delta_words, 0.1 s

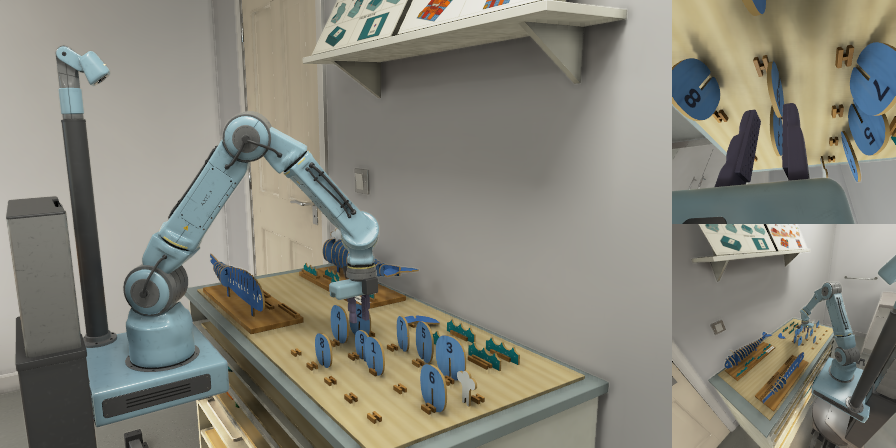R 53 451 1208, 3 100 -5, 86 0 52, 23. Base. Camera 1362, 0 19 98, 100 2 0

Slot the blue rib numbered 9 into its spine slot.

R left 5 down 20 near 1
